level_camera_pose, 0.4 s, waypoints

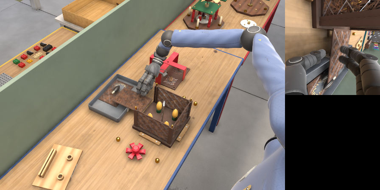R 28 1105 1089, -41 62 -67, -33 -79 -52, 37, tips 0 -30 177, 15 29 179, -15 29 178. Base. Camera 1161, 2 72 70, 100 -2 0
R507776522459562433467421448037t500500500i500500500m500500500 B500500500

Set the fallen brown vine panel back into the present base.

R505778519459562433467421448037
